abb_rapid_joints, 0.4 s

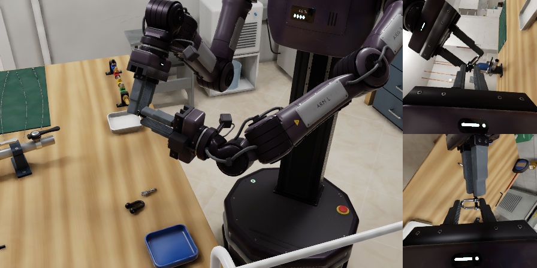R joints 28 2 2 110 3 -105 82, 604 -255 159, 55 -3 -83, 83 6 55, 39. L joints 67 -10 -54 22 -49 51 110, 619 -221 157, -2 -99 14, 1 -14 -99, 16. Torso joints 653. Camera 1267 219 665, -73 -36 -58, -44 90 1
T_ROB_R: MoveAbsJ [28.4,2.4,1.5,110.0,3.0,-104.5,82.3], vmax, fine, tool0;
T_ROB_R: g_MoveTo 38.8;
T_ROB_L: MoveAbsJ [67.1,-9.8,-54.2,22.0,-49.3,50.6,110.1], vmax, fine, tool0;
T_ROB_L: g_MoveTo 15.9;
Set_torso [653.0];

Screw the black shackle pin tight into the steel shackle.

T_ROB_R: MoveAbsJ [28.5,2.5,1.5,110.0,3.0,-104.6,82.3], vmax, fine, tool0;
T_ROB_R: g_MoveTo 0.5;
T_ROB_L: MoveAbsJ [67.3,-9.5,-55.4,22.5,-48.2,51.1,112.2], vmax, fine, tool0;
T_ROB_L: g_MoveTo 0.0;
